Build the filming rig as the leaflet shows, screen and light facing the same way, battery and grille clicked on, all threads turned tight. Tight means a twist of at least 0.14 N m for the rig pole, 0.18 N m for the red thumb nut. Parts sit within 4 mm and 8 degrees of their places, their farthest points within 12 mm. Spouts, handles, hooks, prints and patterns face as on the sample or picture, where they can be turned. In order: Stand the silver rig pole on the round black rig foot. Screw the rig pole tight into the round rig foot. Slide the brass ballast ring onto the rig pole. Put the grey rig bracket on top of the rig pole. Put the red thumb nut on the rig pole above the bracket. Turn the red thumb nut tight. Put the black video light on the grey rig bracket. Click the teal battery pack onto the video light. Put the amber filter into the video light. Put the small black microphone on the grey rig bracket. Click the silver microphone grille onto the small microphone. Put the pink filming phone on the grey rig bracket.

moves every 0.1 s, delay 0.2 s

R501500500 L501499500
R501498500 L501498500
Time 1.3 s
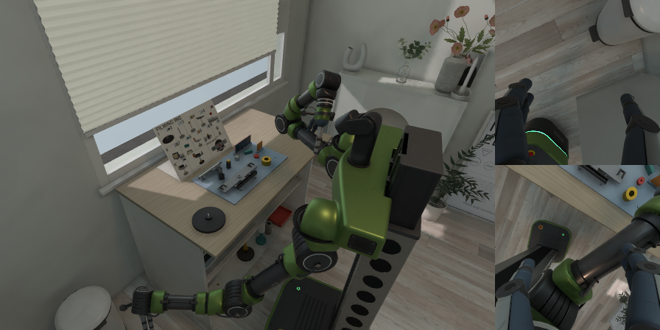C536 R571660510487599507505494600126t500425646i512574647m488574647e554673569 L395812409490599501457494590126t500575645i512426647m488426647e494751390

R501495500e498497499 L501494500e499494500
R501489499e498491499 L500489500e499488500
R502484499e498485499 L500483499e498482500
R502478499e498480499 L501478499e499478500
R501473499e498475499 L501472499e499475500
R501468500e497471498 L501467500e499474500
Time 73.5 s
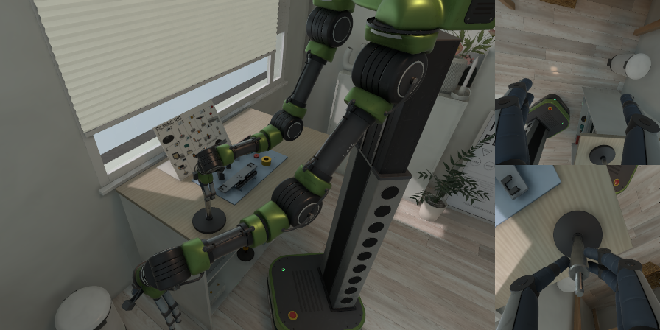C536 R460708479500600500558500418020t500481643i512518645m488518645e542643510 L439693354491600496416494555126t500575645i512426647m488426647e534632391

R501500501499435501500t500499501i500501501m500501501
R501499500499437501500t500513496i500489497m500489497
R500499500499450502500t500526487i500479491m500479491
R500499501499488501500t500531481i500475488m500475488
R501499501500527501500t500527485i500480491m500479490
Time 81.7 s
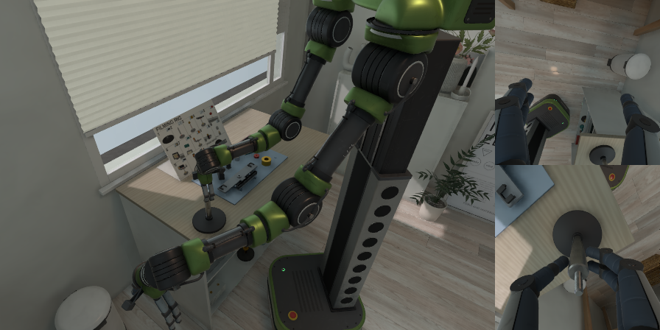C536 R460708479500600499548499412026t500478645i512521647m488521646e542643509 L439693354491599496416494555126t500575645i512426647m488426647e534632391

R501499501499436501500t500502500i500498500m500498500
R501499500499437501500t500511496i500491497m500491497
R500499500499442501500t500504500i500496500m500496500
R499499501499461501500t500510496i500491497m500492497
R500499501499481501500t500519491i500484494m500487495
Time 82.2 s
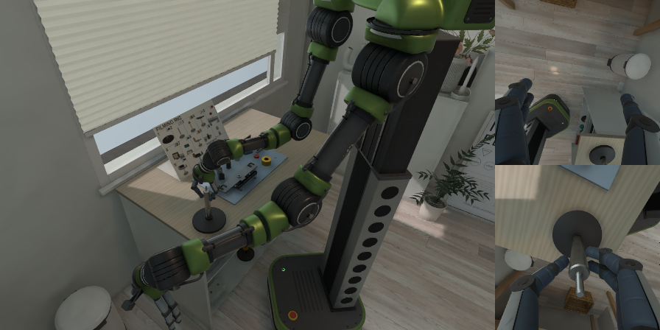C536 R460708478501600500600499501019t500482644i512518646m488517645e555648519 L439693354491600496416494555126t500575645i512426647m488426647e534632391

Rt500523488i500479491m500482492
Rt500519491i500481492m500485494
hold
Rt500518492
Ri500482493
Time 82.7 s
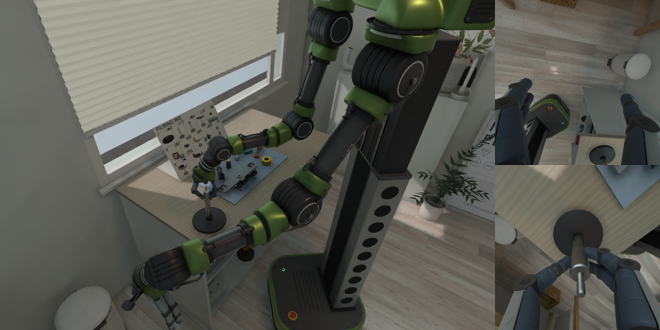C536 R460709478500600499597500526015t500485643i512517646m488516645e555648521 L439693354491600496416494555126t500575645i512426647m488426647e534632390

hold
R502499502
hold
hold
Rt500522489i500479491m500482493
Rt500529483i500473487m500476489
Rt500530482i500472486
Rt500531482m500476488
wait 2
R501499502500504500500
R501499502500509500500
R501499502500513500500
R501499502500515500500
R501499502500515500500
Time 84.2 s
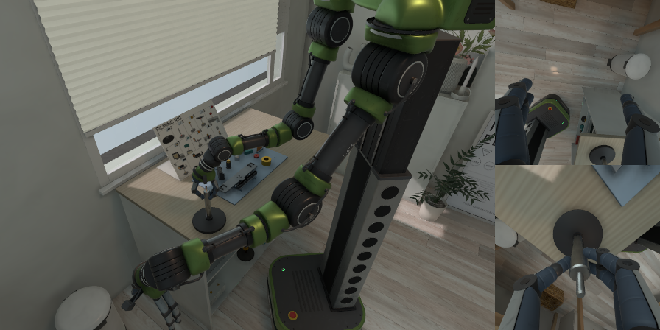C536 R460709478500600499598500517014t500485643i512516646m488515645e555648520 L439693354491600496416494555126t500575645i512426647m488426647e534632391

R501499502500515500500
R501499502501512500500
R501499502501509500500
R501498502500506500500
R501498502500506500500
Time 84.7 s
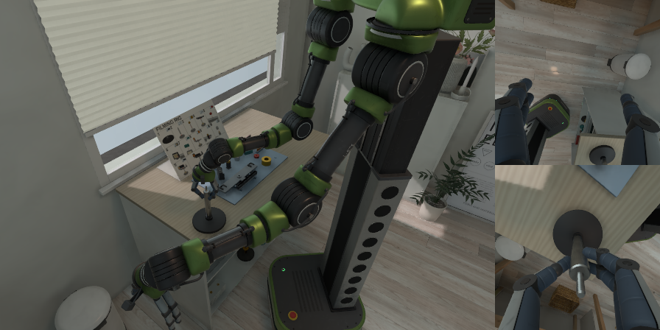C536 R460709478500600500600500499014t500485643i512516646m488515645e554648519 L439693354491600496416494555126t500575645i512426647m488426647e534632391

R501499502500506501500
R501499502500506501500
R502498502500505500500
R501498502500505500500
R501499502500506500500
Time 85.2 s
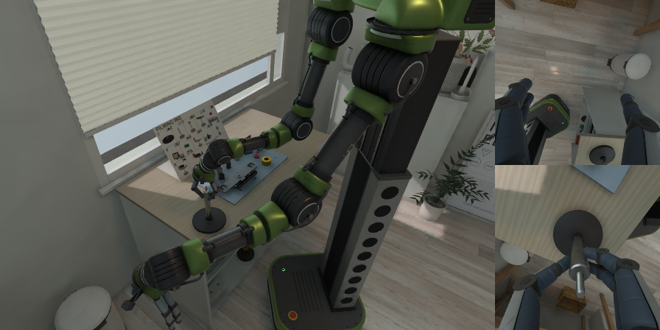C536 R460709479500600500600500491014t500485643i512516645m488515645e554648519 L439693354491600496416494555126t500575645i512426647m488426647e534632391

R501498502500506500500
R502498502500506500500
R501499501500498500500
hold
hold
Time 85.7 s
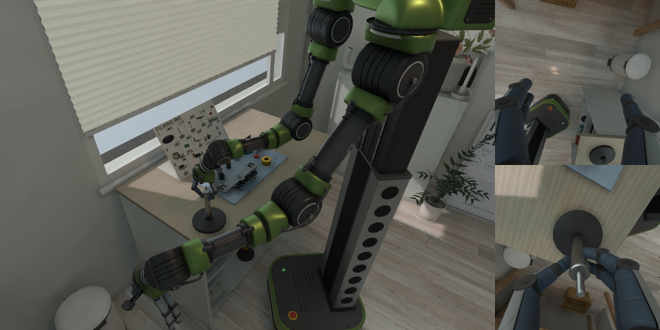C536 R460709479500600500599500485013t500485643i512515645m488515645e553648518 L439693354491600496416494555126t500575645i512426647m488426647e534632391

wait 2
Rt500516493i500485494m500487495
Rt500499500i500499500m500499500
Rt500499500i500501500m500501500
Rt500498500i500503500m500502500
Rt500497500i500504500m500503500
Rt500493500i500508500m500508500
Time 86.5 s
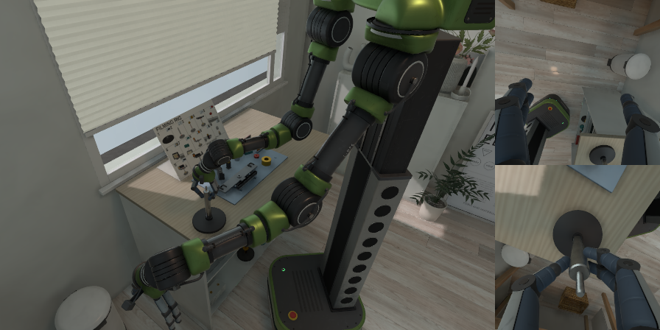C536 R460708479500600500599500489018t500482644i512517646m488516645e553648518 L439693354491599496416494555126t500575645i512426647m488426647e534632391

Rt500491501i500508500m500510501
Rt500494501m500508501
Rm500504501
Rt500498501
hold
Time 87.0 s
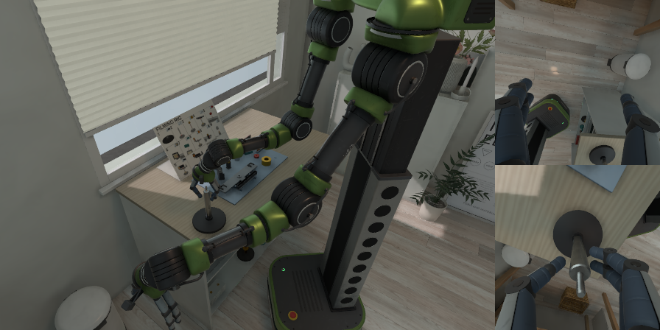C536 R460709479500600500599500488036t500473644i512527646m488527646e553648518 L439693354491599496416494555126t500575645i512426647m488426647e534632391

hold
hold
hold
R501500501
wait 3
R501491501
R501482501
R501470501
R501464501
R502461503500502501500
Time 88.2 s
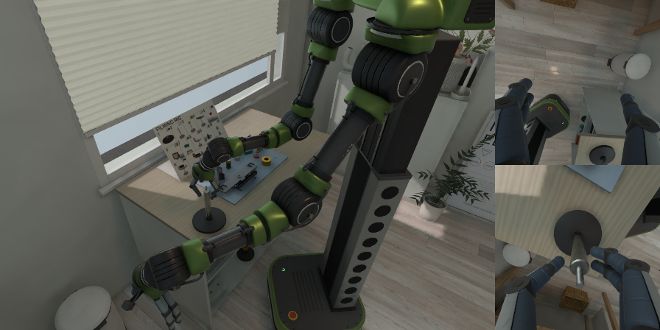C536 R460705478500600500599500488038t500472645i512527646m488527647e553648518 L439693354491600496416494555126t500575645i512426647m488426647e534632391

R504464506500504501500t500495500i500505500m500505500
R510478513500509503500t500487500i500513500m500513500
R514493521499515504500t500487500i500513500m500513500
R519505527499519506500
R520509530500522506500
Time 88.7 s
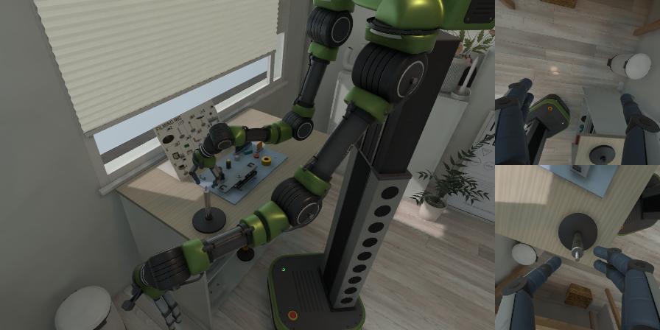C536 R461691481498600500598502481053t500464645i512534646m488534647e555648519 L439693354491600496416494555126t500575645i512426647m488426647e534632391

R521511531500522506500
R521511530500523506500
R521511530500523507500
R521511530500523507500
R521511531500523507500
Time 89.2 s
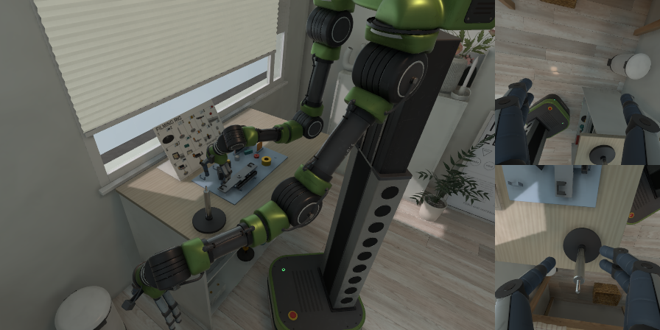C536 R470696493489599501586510450065t500458645i512541646m488540647e566650525 L439693354491599496416494555126t500575645i512426647m488426647e534632391

R521511531500523506500
R521510530500522506500
R521510530500522506500
R521511530501523506500
R521511530501523507500
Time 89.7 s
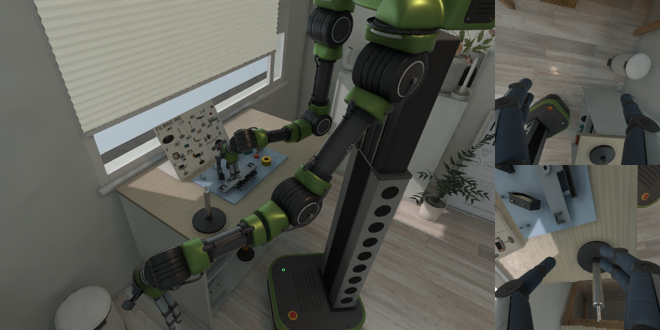C536 R479700506480598506562518424065t500458645i512541646m488540647e577651531 L439693354491599496416494555126t500575645i512426647m488426647e533632390

R521511530500523507500
R521511531500523506500
R521510530500523506500
R521511530500522506500
R521511530500522507500
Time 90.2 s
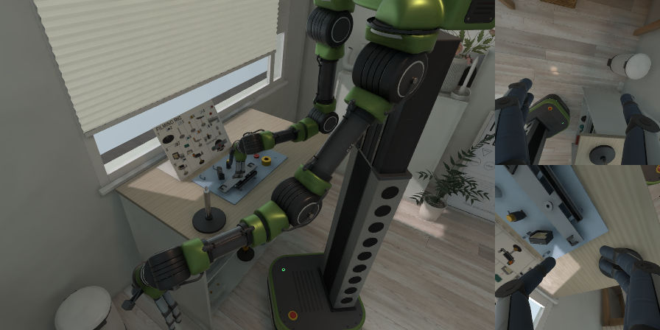C536 R489706521473595516526523406065t500458645i512541646m488540647e586650535 L439693354491599496416494555126t500575645i512426647m488426647e533632390

R521511530500523507500
R520510530500523506500
R520510529500523506500
R520511530500523506500
R520511529500523506500
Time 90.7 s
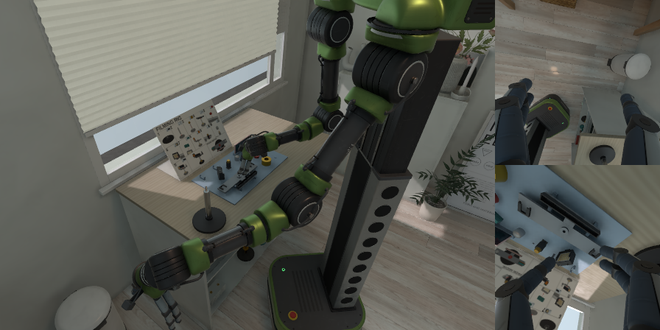C536 R497710533471593524494523403065t500458645i512541646m488540647e590649537 L439693354491599496416494555126t500575645i512426647m488426647e533632390

R521511530500523506500
R521511530500523507500
R521511530500522507500
R520511529500522506500
R520510529500523506500
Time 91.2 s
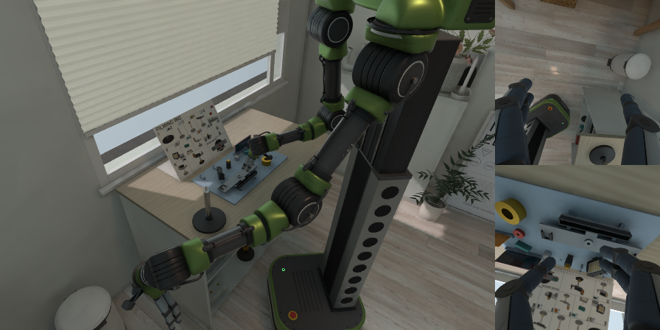C536 R507716547472589535455520413065t500458645i512541646m488540647e596648535 L439693354491599496416494555126t500575645i512426647m488426647e533632390

R520510529500523506500
R520511530500523506500
R520511530500523507500
R520511529500523507500
R520510529500523507500
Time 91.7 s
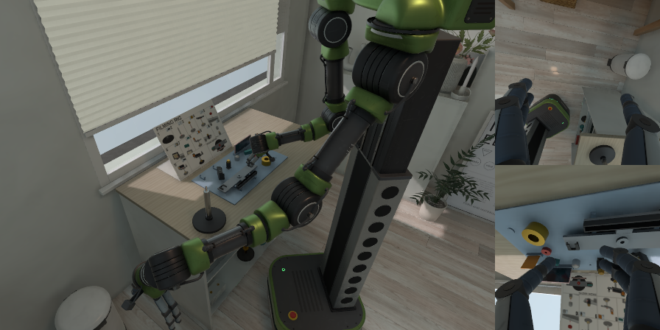C536 R515720559477587543429515431065t500458645i512541646m488540647e597648532 L439693354491599496416494555126t500575645i512426647m488426647e533632390

R520510529500522506500
R519510529500522506500
R519511529500522506500
R519510528500521506500
R517509525500519505500
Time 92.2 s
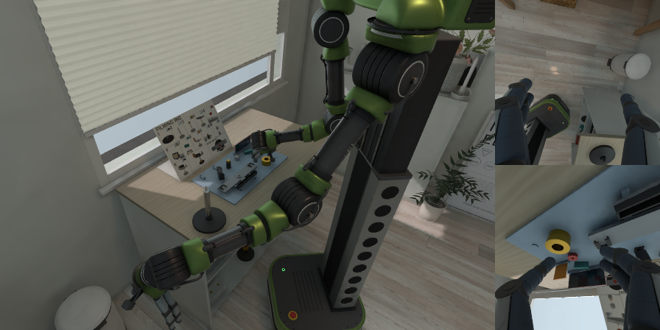C536 R524725572484585550409506460065t500458645i512541646m488540647e597648527 L439693354491599496416494555126t500575645i512426647m488426647e533632390

R514507521500516505500
R510505516500512504500
R507504511500508502500
R504502506500505501500
hold
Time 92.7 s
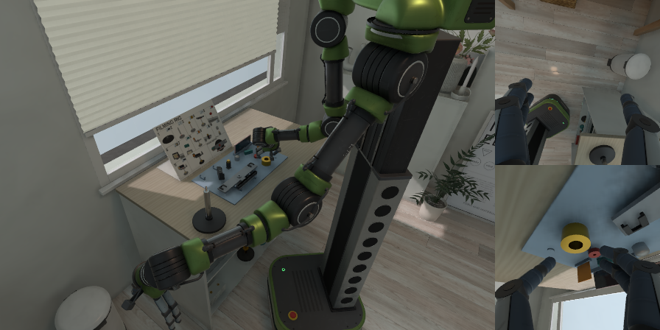C536 R530728581491585553401499484065t500458645i512541646m488540647e594648522 L439693354491599496416494555126t500575645i512426647m488426647e533632390

hold
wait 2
R500507501500499500500
R499515502
R499521502499499501500
R500522502
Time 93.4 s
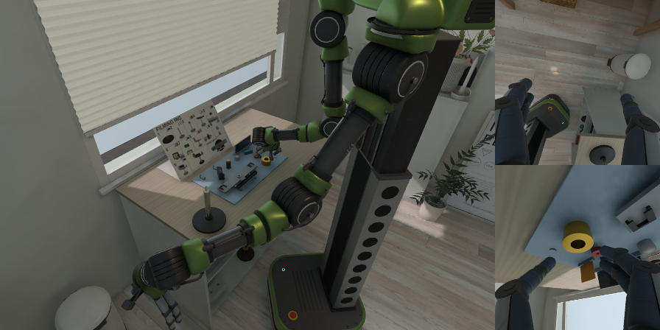C536 R531730582492584553401499487065t500458645i512541646m488540647e592649522 L439693354491599496416494555126t500575645i512426647m488426647e533632390

R500521501
R501518500
R502511500500500500500
R501505500
hold
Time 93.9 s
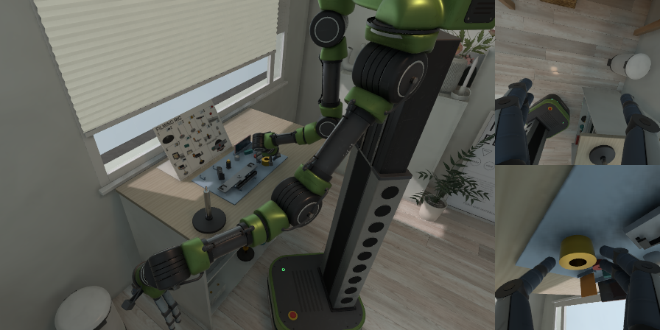C536 R530738583491585552401498486065t500458645i512541646m488540647e589649523 L439693354491599496416494555126t500575645i512426647m488426647e533632390

Rt500504500i500496500m500496500
Rt500505500i500495500m500495500
Rt500505500m500495500
Rt500505500i500495500m500495500
Rt500505500i500495500m500495500
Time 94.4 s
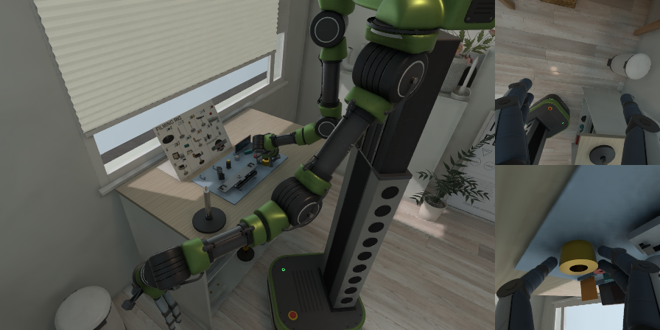C536 R530740583491585552401498486058t500462645i512537646m488537647e588649524 L439693354491599496416494555126t500575645i512426647m488426647e533632390

Rt500505500i500495500m500495500
Rt500505500i500496500m500495500
Rt500499500i500496500m500495500
Rt500505499m500496499
Rt500518495i500487498m500487497
Rt500530489i500479494m500479493
Rt500532488i500477493m500476493
Rt500532488i500475493m500475492
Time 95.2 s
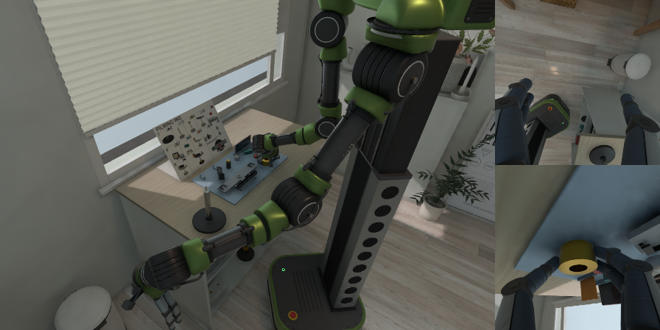C536 R530740583491585552401498486045t500469645i512530646m488530646e588649524 L439693354491599496416494555126t500575645i512426647m488426647e533632390

Rt500531488m500474492
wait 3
R501492501
R501483500
R500473499500499500500
R498467495500497500500
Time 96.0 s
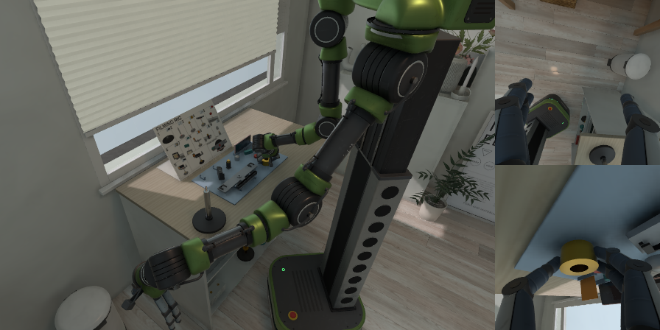C536 R530738583491585552401498486043t500470644i512530646m488530646e589649523 L439693354491599496416494555126t500575645i512426647m488426647e533632390

R494468487500494500500
R488470478501489500500
R481473468501484500500
R476473461500481500500
R473474457500479500500
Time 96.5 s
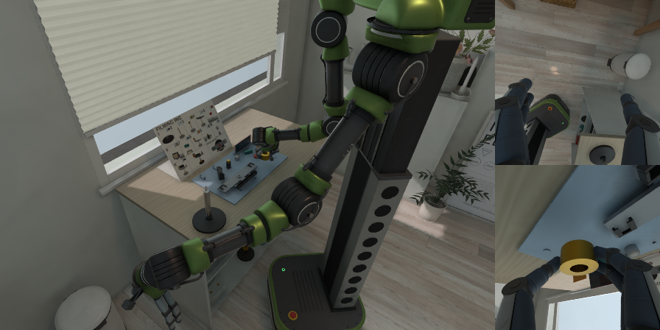C536 R526725576485585551403498474043t500470644i512530646m488530646e597648524 L439693354491599496416494555126t500575645i512426647m488426647e533632390

R472473455500478500500
R471473454500477500500
R471473454499477500500
R471473454499476500500
R471473453499476501500
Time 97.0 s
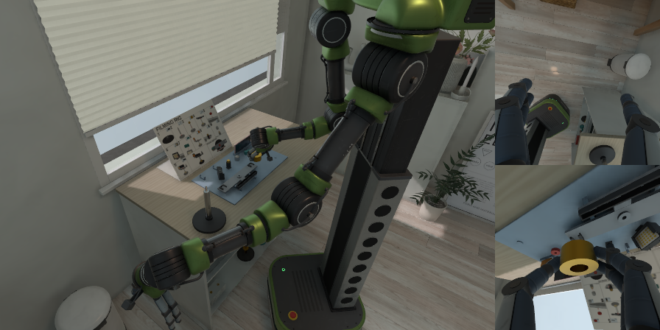C536 R514714558471585545415499447043t500470644i512530646m488530646e599647531 L439693354491599496416494555126t500575645i512426647m488426647e533632390

R471472453500477501500
R471472454500477501500
R471472454500477500500
R471473454499477500500
R471473454499477500500
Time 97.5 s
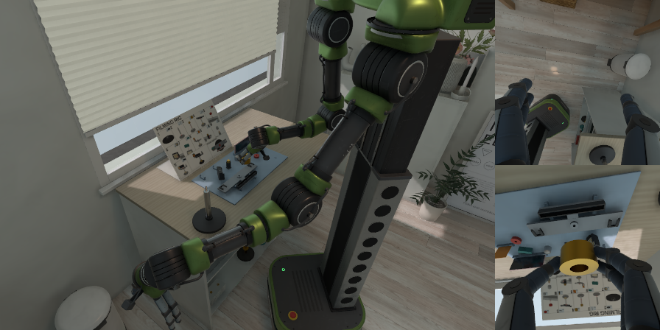C536 R499701535456585530442499419043t500470644i512530646m488530646e593648537 L439693354491599496416494555126t500575645i512426647m488426647e533632390

R471474454499477500500
R471476455500477500500
R471480454500477500500
R471484455500477501500
R471487454499477501500t500530489i500475492
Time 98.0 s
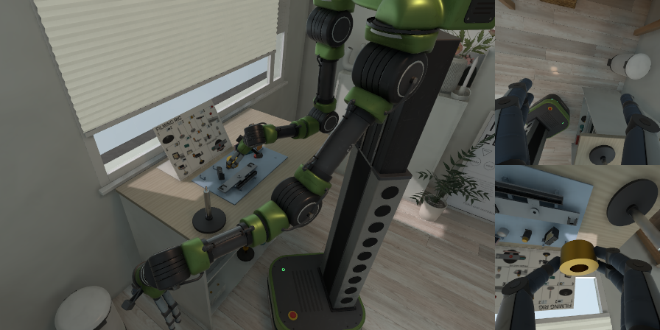C536 R484691514449585513473499404043t500470644i512530646m488530646e583650535 L439693354491599496416494555126t500575645i512426647m488426647e533632390

R471490455499477501500
R471493455499477500500
R472496456500478500500
R473497457500479500500
R476498461499481501500
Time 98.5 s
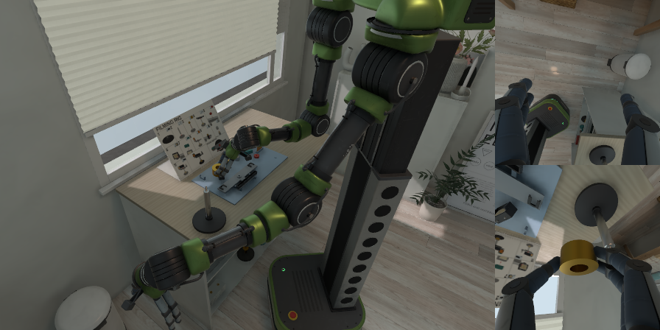C536 R470688494448585495508499400043t500470644i512530646m488530646e572651528 L439693354491599496416494555126t500575645i512426647m488426647e534632391

R480500468499483500500
R486506478499488500500
R492512487500492500500
R497516495
R500514499
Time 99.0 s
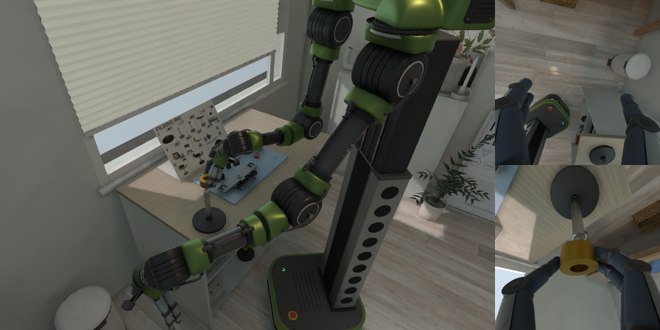C536 R461690480450585483531499405043t500470644i512530646m488530646e565650523 L439693354491600496416494555126t500575645i512426647m488426647e534632391

R501509501499500501500
hold
hold
hold
hold
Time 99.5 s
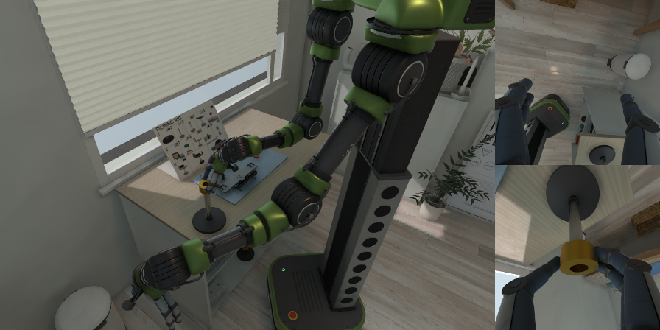C536 R461694479450585482532498405043t500470644i512530646m488530646e565650523 L439693354491600496416494555126t500575645i512426647m488426647e534632391

R502499502500501498500
R502501502500501497500
R501502502
R501503502500500498500
R501504502
R502504502
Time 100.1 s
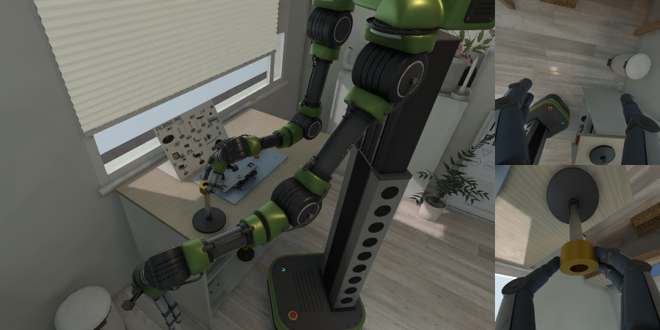C536 R461695479452586482531497405043t500470644i512530646m488530646e564650523 L439693354491600496416494555126t500575645i512426647m488426647e534632390

R502505501
R502504501
R501505501
R501503501
R501502501
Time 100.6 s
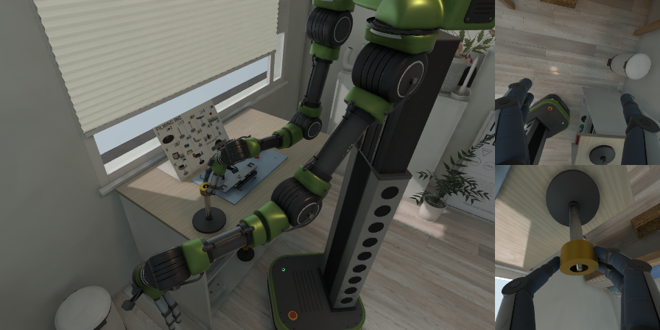C536 R461698479453586482531497405043t500470644i512530646m488530646e564650523 L439693354491599496416494555126t500575645i512426647m488426647e534632391

hold
hold
hold
R502506502i500474491
R502515502
R502526502
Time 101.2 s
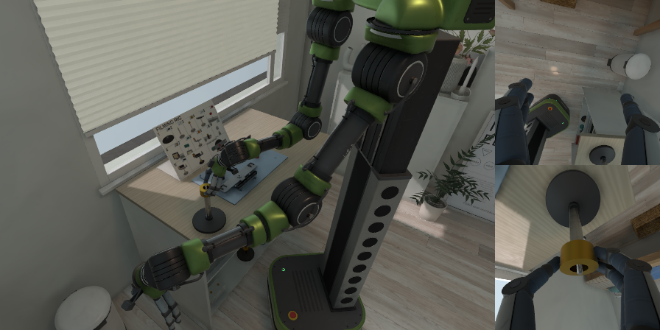C536 R461699479453586482531497405043t500470644i512530646m488530646e564650522 L439693354491600496416494555126t500575645i512426647m488426647e534632391

R501533501
R501537501
R501539502499500501500
R502539502
R502538502
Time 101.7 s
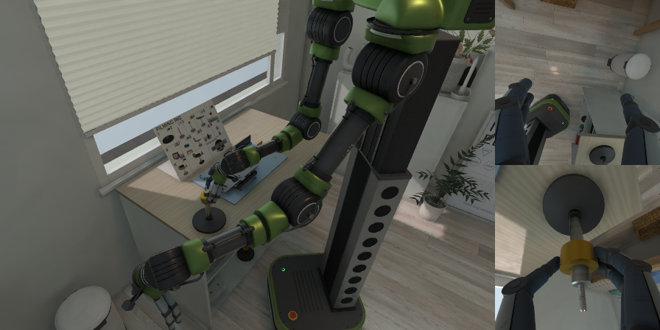C536 R461711479453587482531497405043t500470644i512530646m488530646e563650522 L439693354491600496416494555126t500575645i512426647m488426647e534632391

R502535501
R502531502
R502524502
R501516502
R502511502
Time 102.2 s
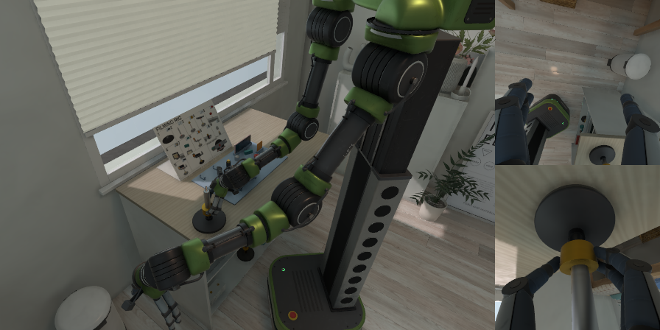C536 R461728479452586481531497405043t500470644i512530646m488530646e560649520 L439693354491599496416494555126t500575645i512426647m488426647e534632391

R502508502
hold
hold
hold
R501498501
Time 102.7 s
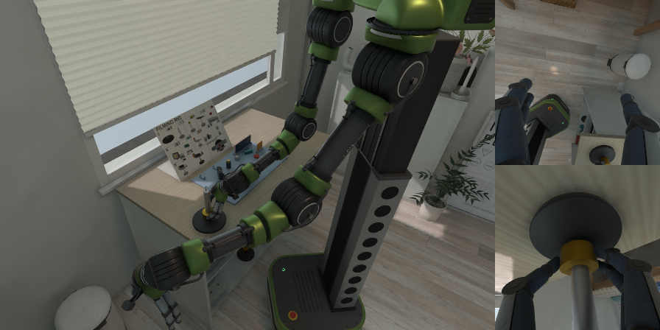C536 R461734479452586481531497405043t500470644i512530646m488530646e558649518 L439693354491599496416494555126t500575645i512426647m488426647e534632391

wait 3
R501500501t500525492i500478492m500478493
Rt500511498i500490498m500490498
Rt500499500i500501500m500501500
Rt500498500i500502500m500502500
Rt500497500i500503500m500503500
Rt500497500i500503500m500503500
Rt500491500i500509500m500509500
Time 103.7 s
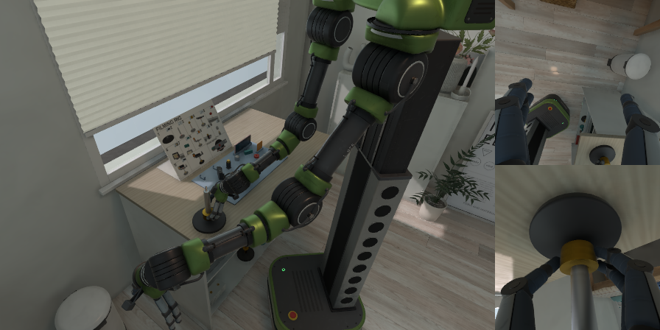C536 R461734479452586481531497405048t500467645i512532646m488532646e558649518 L439693354491599496416494555126t500575645i512426647m488426647e534632391

Ri500508500m500508500
Rt500494501
Rm500502500
R501499501
hold
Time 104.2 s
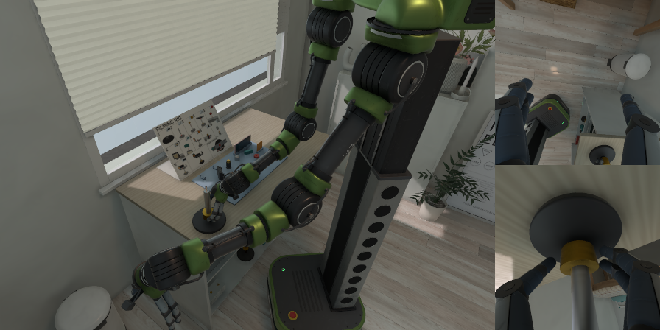C536 R461734479452586481531497405066t500458646i512541646m488541647e558649518 L439693354491599496416494555126t500575645i512426647m488426647e534632391

hold
R506494504
R512489506
R519482509
R523477511
R525475515501499500500
R526478520501497498500t500496500i500504500m500504500
